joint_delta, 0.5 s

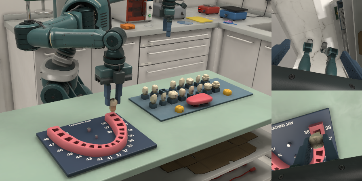R joints 92 124 -87 107 -90 96 -134, 173 -602 89, -1 0 -100, 89 46 -1, 27. L joints 99 32 -85 98 -81 99 -113, 454 112 159, 0 0 -100, 0 -100 0, 110. Torso joints 360. Base. Camera 156 -1611 560, 8 92 -39, 100 -7 5

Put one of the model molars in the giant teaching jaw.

R517501428496476443496474 L498501499501498498500500 T502 B500500500
